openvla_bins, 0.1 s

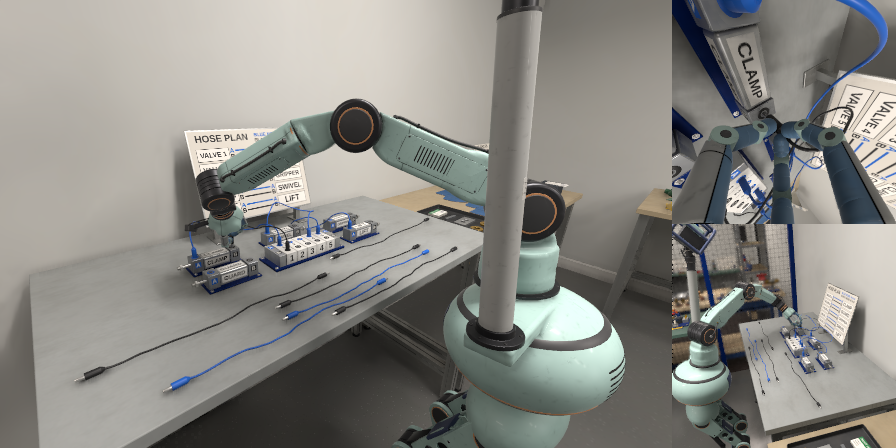R -311 28 968, -15 41 90, 7 -90 43, 7, tips 0 -18 147, 8 1 143, -8 0 143. Base. Camera 1321, 3 -93 -36

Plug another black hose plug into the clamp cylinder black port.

128 131 129 128 128 128 0 128 128 128 128 128 128 128 128 128 128 128 128
